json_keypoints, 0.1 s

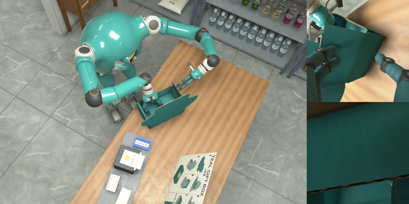R 517 -42 23, 48 -4 -88, 25 97 9, 39, tips 0 -29 146, 12 27 147, -12 28 147. L 507 157 112, -8 -80 -60, -23 60 -77, 64, tips 0 40 146, 12 -43 147, -12 -39 147. Base. Camera 1065 -498 1572, -35 28 -89, 57 82 4
{"right": {"points": [459.8, -37.5, 128.0, 509.9, -71.1, 20.1, 524.5, -13.9, 25.4], "thumb": [0.0, -28.7, 145.5], "index": [11.5, 27.5, 146.5], "middle": [-11.5, 27.9, 146.6]}, "left": {"points": [516.4, 253.3, 183.2, 496.9, 182.5, 79.4, 516.3, 132.5, 143.9], "thumb": [0.0, 39.9, 145.6], "index": [11.5, -43.4, 146.7], "middle": [-11.5, -38.8, 146.9]}, "base": [0.0, 0.0, 0.000]}

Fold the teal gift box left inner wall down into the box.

{"right": {"points": [461.6, -37.9, 119.5, 510.0, -74.4, 11.0, 526.0, -12.5, 16.3], "thumb": [0.0, -30.7, 145.5], "index": [11.5, 33.3, 148.5], "middle": [-11.5, 27.2, 146.5]}, "left": {"points": [519.9, 244.7, 180.9, 506.0, 178.0, 73.1, 515.6, 124.1, 139.7], "thumb": [0.0, 41.5, 145.6], "index": [11.5, -44.8, 147.0], "middle": [-11.5, -40.5, 146.9]}}
